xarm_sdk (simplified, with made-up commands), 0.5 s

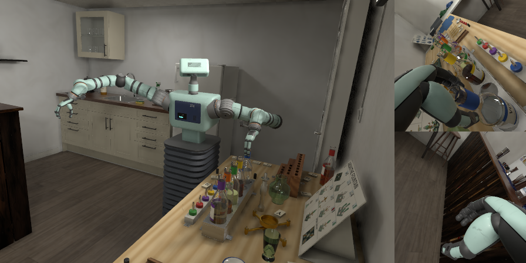R 511 -611 1093, 0 0 -100, 87 -50 0, 44, tips 12 11 104, 18 68 105, 3 68 106. L 321 469 1036, 3 3 -100, -100 -7 -4, 45, tips 13 -11 104, 18 -68 105, 3 -68 105. Base. Camera 1546 744 1448, -88 -40 -25, -43 90 6
right.set_servo_cartesian([510.7, -611.2, 1093.1, 179.9, 0.0, 60.0])
right.set_gripper_position(468)
right.move_thumb(12.1, 10.8, 104.4)
right.move_index(17.5, 67.6, 105.2)
right.move_middle(3.3, 68.1, 105.6)
left.set_servo_cartesian([321.0, 469.2, 1036.2, -177.9, 1.8, -85.8])
left.set_gripper_position(474)
left.move_thumb(12.7, -10.6, 104.3)
left.move_index(17.6, -68.0, 104.9)
left.move_middle(3.3, -68.1, 105.3)
base.move(0.0, 0.0, 0.0)

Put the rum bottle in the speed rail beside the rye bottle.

right.set_servo_cartesian([510.5, -611.3, 1092.9, 179.9, -0.1, 60.0])
right.set_gripper_position(470)
right.move_thumb(12.2, 10.7, 104.4)
right.move_middle(3.3, 68.9, 105.6)
left.set_servo_cartesian([296.1, 502.2, 1101.1, -178.0, 1.4, -81.6])
left.move_thumb(12.7, -10.2, 104.3)
left.move_index(17.6, -67.8, 104.9)
left.move_middle(3.0, -68.5, 105.5)
